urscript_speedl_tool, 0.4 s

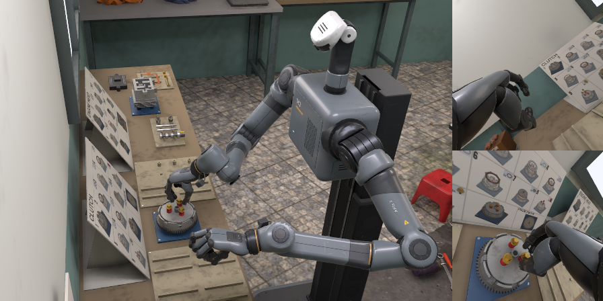R -117 1063 1297, -5 100 1, -93 -5 37, 23, tips 16 27 123, 25 67 124, 6 67 124, -13 40 66. L -36 956 937, -65 75 -4, 75 66 5, 13, tips 17 -26 108, 26 -67 110, 6 -44 75, -13 -40 67. Base. Camera 1154, 2 55 83, 100 -4 0

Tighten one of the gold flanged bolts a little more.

speedl(in_tool([0.000, 0.001, -0.015, 0.00, 0.00, 0.00]), a=5) # right
rq_move(193) # right
set_thumb([0.000, 0.000, 0.000]) # right
set_index([0.000, 0.000, 0.000]) # right
set_middle([0.000, 0.000, 0.000]) # right
set_ring([0.000, 0.000, 0.000]) # right
speedl(in_tool([0.000, 0.000, 0.000, 0.00, 0.00, 0.00]), a=5) # left
rq_move(220) # left
set_thumb([0.000, 0.000, 0.000]) # left
set_index([0.000, 0.000, 0.000]) # left
set_middle([0.000, 0.000, 0.000]) # left
set_ring([0.000, 0.000, 0.000]) # left
set_base([0.000, 0.000, 0.000])
